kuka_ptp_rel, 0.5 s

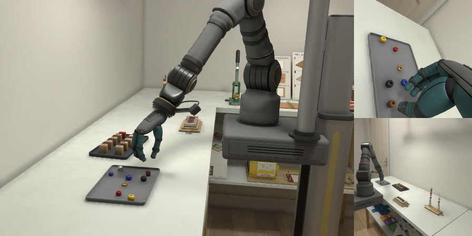R joints -60 25 -10 115 -32 5 42, 364 366 859, 0 0 -100, 75 66 0, 18, tips 13 24 104, 20 55 105, 5 55 105. Torso joints 517. Base. Camera 182 1262 1174, 12 -97 -23, -99 -13 3

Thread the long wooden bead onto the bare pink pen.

PTP_REL {A1 -3.54, A2 2.58, A3 -3.80, A4 0.34, A5 0.13, A6 -2.91, A7 1.49}
GRIP(17.9)
